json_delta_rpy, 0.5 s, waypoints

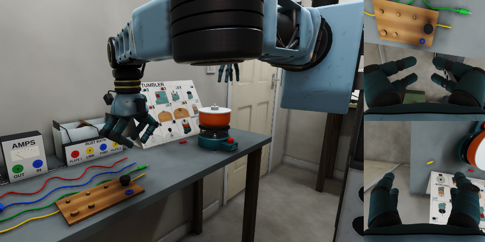R 458 -295 273, 0 0 -100, 0 100 0, 112, tips 19 -66 131, 19 66 131, -19 66 131, -19 -66 131. L 371 402 138, 0 -1 -100, 1 -100 1, 25, tips 19 21 109, 19 -20 109, -19 -21 109, -19 21 109. Base. Camera -31 717 321, 60 -77 -23, -79 -62 -1

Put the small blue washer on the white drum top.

{"right": {"position": {"x": 0.2, "y": -0.3, "z": -0.2}}, "left": {"position": {"x": -1.8, "y": 5.6, "z": -137.7}, "rotation": {"roll": 0.5, "pitch": -0.1, "yaw": 1.0}, "thumb": {"thumb_x": 0.0, "thumb_y": 0.1, "thumb_z": 0.1}, "index": {"index_x": 0.0, "index_y": -0.3, "index_z": -0.1}, "middle": {"middle_x": 0.0, "middle_y": 0.1, "middle_z": -0.5}, "ring": {"ring_x": 0.0, "ring_y": 0.8, "ring_z": -0.8}}, "base": {"forward": 0.1, "left": 0.1, "turn_left": 0.0}}
